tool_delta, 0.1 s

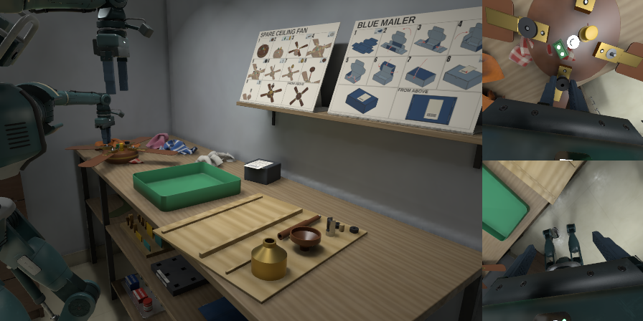R -305 54 871, 0 100 0, 8 0 -100, 110. L -678 371 1712, 0 100 0, -14 0 -99, 24. Base. Camera 477, 0 26 96, 100 -1 0

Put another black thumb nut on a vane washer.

R500500500 L500499509500500500476 B500500500
